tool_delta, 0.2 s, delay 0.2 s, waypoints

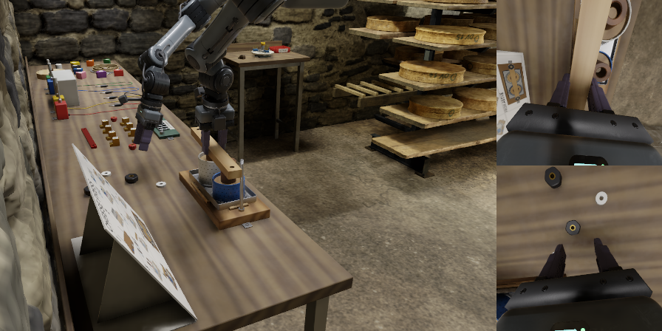R -348 530 1337, -28 95 -16, -48 0 88, 55. L -90 451 1114, -6 99 14, 93 0 38, 35. Base. Camera 653, 1 41 91, 100 -1 0

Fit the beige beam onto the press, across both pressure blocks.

R500500500500500499500 L573542480501501492465 B500500500
